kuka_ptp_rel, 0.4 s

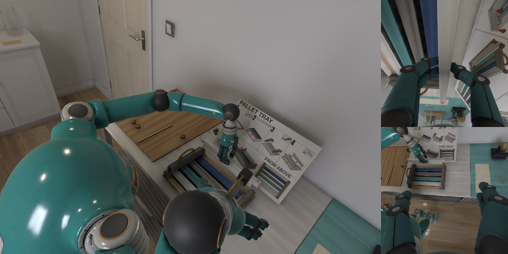R joints 117 135 -37 126 -45 87 -67, 283 -324 1258, 63 25 -73, 31 -95 -6, 126, tips 0 -75 146, 12 74 147, -12 74 147. L joints 104 29 -63 62 -90 85 65, 598 -28 927, 2 -24 -97, 98 19 -2, 14, tips 0 16 145, 12 -15 147, -12 -15 147. Torso joints 428. Base. Camera 45 -475 1683, 44 61 -66, 85 -51 10

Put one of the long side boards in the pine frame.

R: PTP_REL {A1 0.01, A2 0.02, A3 -0.07, A4 -0.01, A5 -0.01, A6 -0.02, A7 -0.05}
L: PTP_REL {A1 -0.43, A2 -0.17, A3 -0.24, A4 0.12, A5 -0.25, A6 -0.49, A7 0.10}
L: GRIP(0.0)
